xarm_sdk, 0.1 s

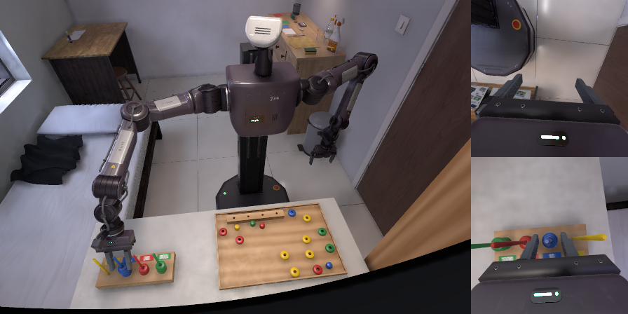R 608 -574 855, 50 -1 -87, -4 -100 0, 45. L 53 379 644, 0 0 -100, 0 100 0, 110. Base. Camera 976 -221 1697, -70 8 -71, 12 99 -1
right.set_servo_cartesian([607.9, -574.4, 855.2, -179.8, -30.0, -2.2])
right.set_gripper_position(344)
left.set_servo_cartesian([53.1, 379.2, 644.1, -179.8, -0.2, 180.0])
left.set_gripper_position(850)
base.move(0.0, 0.0, 0.0)

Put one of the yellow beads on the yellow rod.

right.set_servo_cartesian([608.6, -573.7, 893.4, -179.8, -30.1, -2.2])
left.set_servo_cartesian([52.9, 379.3, 644.1, -179.8, -0.2, 180.0])
